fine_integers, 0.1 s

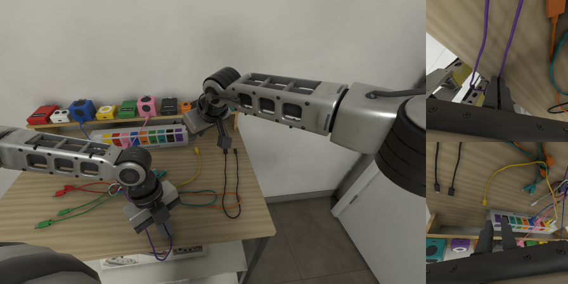R 472 251 161, 22 45 -87, -90 44 0, 15. L 246 224 25, -11 -25 -96, 92 -39 0, 2. Base. Head 25 42. Camera 116 35 504, 67 31 -67, 42 -91 0
47234,25145,16110,-14128,22722,3774,1515,24576,22410,2496,24720,16466,-3437,215,0,0,0,4350,7344

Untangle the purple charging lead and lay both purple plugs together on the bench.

47221,25130,16121,-14127,22720,3775,1515,24197,21817,2531,24720,16321,-3472,0,-1,-2,0,4344,7342
